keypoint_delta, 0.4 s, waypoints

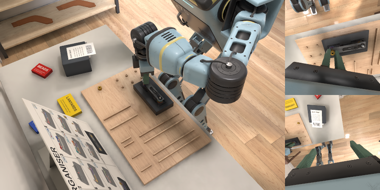R -234 521 1019, 0 100 0, -55 0 84, 110. L -10 785 715, 0 100 0, 13 0 -99, 14. Base. Camera 860, -2 78 63, 100 3 0

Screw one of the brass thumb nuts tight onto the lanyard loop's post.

R500500500 L500499500484501518517501483 B500500500
